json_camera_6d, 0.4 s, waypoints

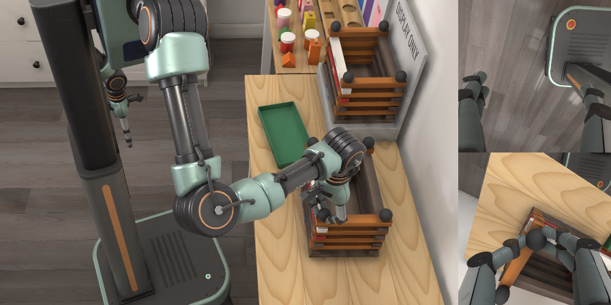R 225 143 1262, -1 64 77, -52 -66 54, 18, tips 0 -18 144, 12 17 145, -12 17 145. L -358 -85 1843, -1 64 77, 36 72 -59, 126, tips 0 75 145, 12 -74 147, -12 -74 147. Base. Camera 2044, 1 -64 -77
{"right": {"position": [0.225, 0.143, 1.262], "rotation": [-0.852, 0.396, -0.341, -0.523, -0.659, 0.541], "gripper": 0.018, "thumb": [0.000, -0.018, 0.144], "index": [0.012, 0.017, 0.145], "middle": [-0.012, 0.017, 0.145]}, "left": {"position": [-0.358, -0.085, 1.843], "rotation": [0.935, -0.269, 0.232, 0.355, 0.722, -0.594], "gripper": 0.126, "thumb": [0.000, 0.075, 0.145], "index": [0.012, -0.074, 0.147], "middle": [-0.012, -0.074, 0.147]}, "base": [0.000, 0.000, 0.000]}

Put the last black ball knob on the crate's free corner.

{"right": {"position": [0.223, 0.145, 1.262], "rotation": [-0.917, -0.313, 0.249, 0.400, -0.704, 0.587], "gripper": 0.003, "thumb": [0.000, 0.009, 0.131], "index": [0.012, -0.004, 0.137], "middle": [-0.012, -0.005, 0.136]}, "left": {"position": [-0.358, -0.085, 1.843], "rotation": [0.935, -0.269, 0.232, 0.355, 0.722, -0.593], "gripper": 0.126, "thumb": [0.000, 0.075, 0.145], "index": [0.012, -0.074, 0.147], "middle": [-0.012, -0.074, 0.147]}, "base": [0.000, 0.000, 0.000]}
